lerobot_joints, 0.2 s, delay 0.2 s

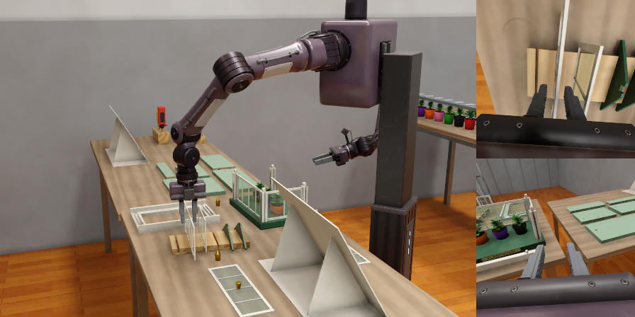R joints 6 70 -99 93 63 23 56, 294 -276 140, 78 56 -26, 59 -81 0, 34. L joints 78 63 -122 80 -46 1 63, 422 440 98, 0 0 -100, -72 -69 0, 26. Torso joints 921. Base. Camera -582 1760 732, 51 -82 -26, -85 -52 -1
{"right_j1.pos": 6.1, "right_j2.pos": 69.9, "right_j3.pos": -99.1, "right_j4.pos": 92.6, "right_j5.pos": 63.5, "right_j6.pos": 23.2, "right_j7.pos": 56.4, "right_grip.pos": 31, "left_j1.pos": 77.5, "left_j2.pos": 62.9, "left_j3.pos": -122.0, "left_j4.pos": 79.9, "left_j5.pos": -46.5, "left_j6.pos": 1.4, "left_j7.pos": 63.2, "left_grip.pos": 24, "t1.pos": 921.0, "forward.pos": 0.0, "left.pos": 0.0, "turn_left.pos": 0.0}

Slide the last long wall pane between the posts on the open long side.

{"right_j1.pos": 6.1, "right_j2.pos": 69.9, "right_j3.pos": -99.1, "right_j4.pos": 92.6, "right_j5.pos": 63.5, "right_j6.pos": 23.2, "right_j7.pos": 56.4, "right_grip.pos": 31, "left_j1.pos": 77.5, "left_j2.pos": 62.8, "left_j3.pos": -122.0, "left_j4.pos": 79.9, "left_j5.pos": -46.6, "left_j6.pos": 1.4, "left_j7.pos": 63.3, "left_grip.pos": 0, "t1.pos": 920.9, "forward.pos": -0.1, "left.pos": 0.1, "turn_left.pos": 0.0}
